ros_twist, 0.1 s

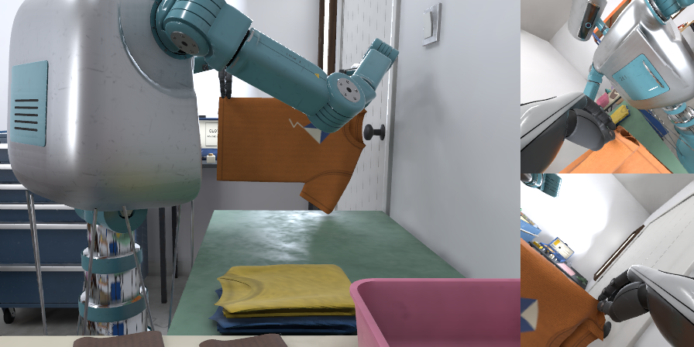R 677 -180 1131, 44 43 -79, 59 53 61, 0, tips 18 45 123, 23 57 126, 5 50 122. L 416 89 1132, -28 -27 -92, 62 68 -39, 0, tips 13 -44 122, 21 -55 124, 5 -54 124. Base. Camera -451 -872 1097, 72 68 -15, 69 -73 1

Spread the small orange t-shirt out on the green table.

right_twist: {linear: {x: -0.068, y: -0.068, z: -0.054}, angular: {x: 0.00, y: 0.00, z: 0.00}}
right_gripper: {position: 0.000}
right_thumb: {thumb_x: 0.000, thumb_y: 0.000, thumb_z: 0.000}
right_index: {index_x: 0.000, index_y: 0.000, index_z: 0.000}
right_middle: {middle_x: 0.000, middle_y: 0.000, middle_z: 0.000}
left_twist: {linear: {x: -0.068, y: -0.073, z: -0.049}, angular: {x: 0.09, y: -0.08, z: 0.00}}
left_gripper: {position: 0.000}
left_thumb: {thumb_x: 0.000, thumb_y: 0.000, thumb_z: 0.000}
left_index: {index_x: 0.000, index_y: 0.000, index_z: 0.000}
left_middle: {middle_x: 0.000, middle_y: 0.000, middle_z: 0.000}
cmd_vel: {linear: {x: 0.000, y: 0.000}, angular: {z: 0.00}}
